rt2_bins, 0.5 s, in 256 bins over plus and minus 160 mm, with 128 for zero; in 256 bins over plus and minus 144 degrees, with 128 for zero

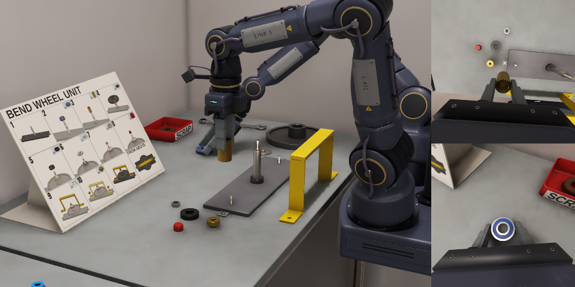R 638 -83 878, 52 38 -77, 59 -81 0, 53. L 391 285 1044, 0 1 -100, 0 -100 -1, 31. Base. Camera -227 1544 1527, 43 -84 -33, -89 -45 -1

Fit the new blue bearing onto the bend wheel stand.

0 128 128 128 128 128 128 158 128 128 128 128 128 128 204 128 128 128
